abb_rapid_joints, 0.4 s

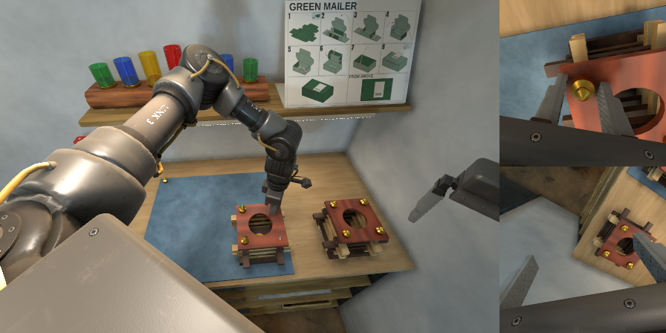R joints 146 20 -125 126 -49 35 -156, 404 -157 468, 0 0 -100, 19 98 0, 110. L joints 98 19 -126 102 -55 0 -86, 498 177 165, 0 0 -100, -97 -23 0, 36. Torso joints 928. Base. Head 32 46. Camera 119 42 765, 59 37 -72, 53 -85 0
T_ROB_R: MoveAbsJ [146.0,19.6,-125.1,126.0,-49.0,35.1,-155.8], vmax, fine, tool0;
T_ROB_R: g_MoveTo 110.0;
T_ROB_L: MoveAbsJ [97.5,19.2,-126.5,102.1,-55.2,0.2,-85.8], vmax, fine, tool0;
T_ROB_L: g_MoveTo 35.5;
Set_torso [928.2];
Set_base [0.0,0.0,0.0];
Set_head [31.8,45.8];

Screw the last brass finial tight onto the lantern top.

T_ROB_R: MoveAbsJ [146.0,19.6,-125.0,126.1,-49.0,35.1,-155.8], vmax, fine, tool0;
T_ROB_L: MoveAbsJ [98.5,19.8,-126.1,103.2,-55.8,0.6,-85.2], vmax, fine, tool0;
